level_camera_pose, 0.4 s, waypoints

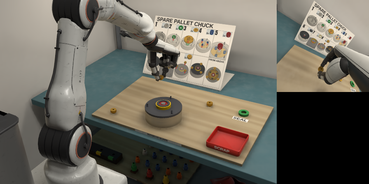R 60 659 1323, 0 100 -2, 70 1 71, 8, tips 22 47 176, 23 88 177, 9 64 89, -14 61 79, -31 60 72. Base. Camera 776, -3 49 87, 100 6 0
R515665581500600498570501571008t500500500i500500500m500500500r500500500l500500500 B500500500

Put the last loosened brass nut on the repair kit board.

R514680591500600500563500578000t501507498i501493498l501500500
